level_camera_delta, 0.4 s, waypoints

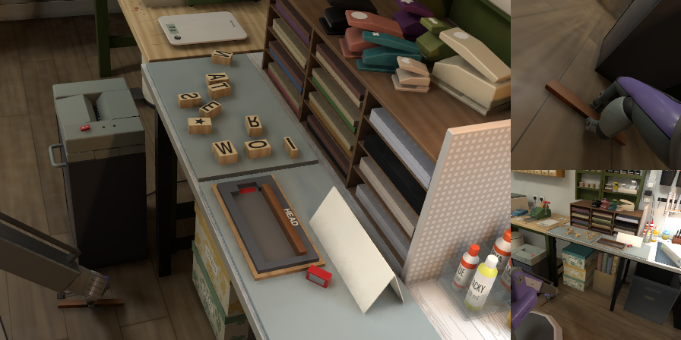R -361 1597 1349, 0 100 3, -16 -3 99, 15, tips 16 31 122, 23 61 123, 6 60 123, -9 30 75, -17 31 67. Base. Camera 1613, 5 61 79, 100 -8 0

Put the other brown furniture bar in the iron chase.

R499484500500500500485t502518493i499492498m499489495r500499494l502499493 B500500500
